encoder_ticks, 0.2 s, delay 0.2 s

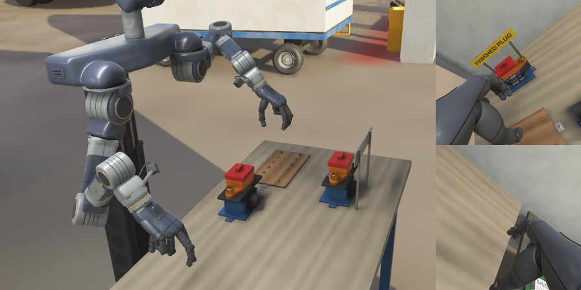R joints 94 26 -54 116 42 -95 -20, 374 -402 1007, 0 0 -100, 100 0 0, 95, tips 15 -8 124, 23 102 126, 6 102 126, -10 40 66, -21 39 59. L joints 91 100 -93 136 65 -56 56, 368 270 1082, 0 0 -100, -100 -1 0, 60, tips 15 -10 124, 24 -84 125, 7 -85 125, -10 -40 66, -21 -39 60. Torso joints 666. Base. Camera 932 -1112 1668, -46 79 -40, 88 47 -7
3118,2348,1438,3369,2531,970,1824,95,15,-8,124,23,102,126,6,102,126,-10,40,66,-21,39,59,3086,3189,991,3594,2784,1408,2685,60,15,-10,124,24,-84,125,7,-85,125,-10,-40,66,-21,-39,60,666,0,0,2048

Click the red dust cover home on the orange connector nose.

done
